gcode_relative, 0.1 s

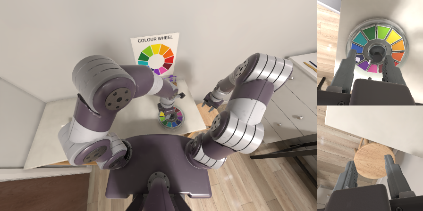R 359 -339 913, 0 0 -100, 73 68 0, 46. L 280 -44 987, 0 0 -100, 96 28 0, 44. Base. Head 0 60. Camera 8 -2 1560, 50 0 -87, 0 -100 0

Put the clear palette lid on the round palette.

M2
